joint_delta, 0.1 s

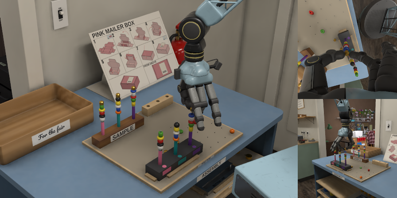R joints 32 36 49 121 -38 44 -134, 581 74 184, -6 0 -100, -100 7 6, 11, tips 0 -19 158, 30 105 171, 0 15 160, -30 105 171. Torso joints 616. Camera -453 796 919, 77 -42 -49, -47 -88 1

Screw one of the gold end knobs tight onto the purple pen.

R497503497500497498503489t500502499i500503498m500497499r500503497
